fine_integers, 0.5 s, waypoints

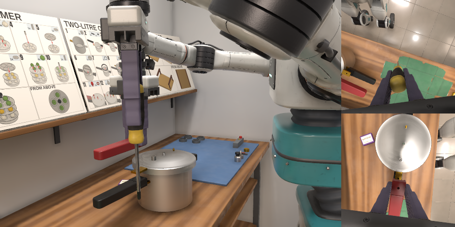R 484 79 219, 0 0 -100, -94 34 0, 34. L 382 330 328, 0 0 -100, -26 97 0, 29. Base. Camera 194 789 412, 26 -95 -16, -97 -26 -3
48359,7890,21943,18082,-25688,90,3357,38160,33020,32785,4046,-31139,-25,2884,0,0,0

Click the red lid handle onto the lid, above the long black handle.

48455,7902,20062,18103,-25713,-35,2359,38160,33000,32837,4050,-31139,-26,19,1,4,2
